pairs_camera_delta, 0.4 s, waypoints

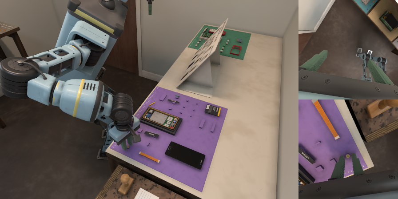R -89 179 789, 0 73 68, -67 50 -54, 20. L 6 -630 1393, 0 74 68, 1 68 -74, 110. Base. Camera 689, 0 -74 -68

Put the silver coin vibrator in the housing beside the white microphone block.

R: position x=+0 y=+1 z=+1 rotation rx=+0.0 ry=-0.1 rz=+0.0 | L: position x=+0 y=+0 z=+0 | base forward=+0 left=+0 turn_left=+0.0
